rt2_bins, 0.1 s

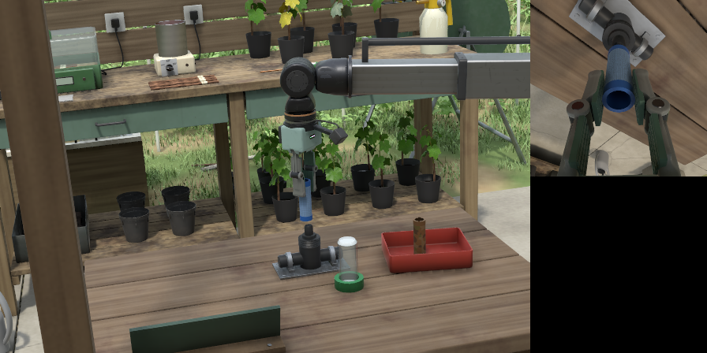R 878 -30 180, 0 0 -100, 56 83 0, 25. Base. Camera 834 1679 770, 7 -95 -31, -100 -5 -7

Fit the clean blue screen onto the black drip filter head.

0 128 128 128 128 128 128 197 128 128 128
